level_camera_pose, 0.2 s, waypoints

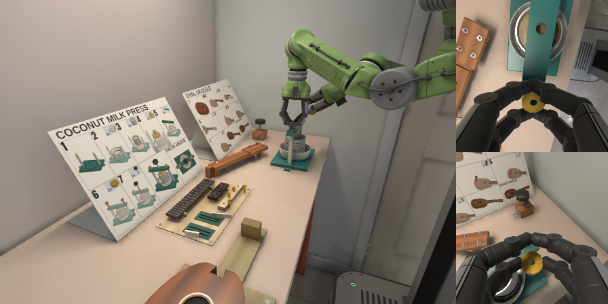R 321 240 983, -45 62 65, 82 0 57, 0, tips 18 -6 142, 18 5 142, -18 18 147, -18 -19 146. L 222 270 858, 0 100 0, 95 0 -32, 0, tips 20 3 144, 18 -2 144, -18 -3 143, -18 5 144. Base. Camera 440, 0 40 92, 100 1 0
R580560496455562565582500557000t500500500i500500500m500500500r500500500 L556568464500600500595500468000t500500500i500500500m500500500r500500500 B500500500

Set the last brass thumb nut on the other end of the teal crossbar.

R580560496455562565582500558003t500494502i500508503m500492498r500508498 L556569465500600500595500468000t498488493i500520488m500518490r500479488
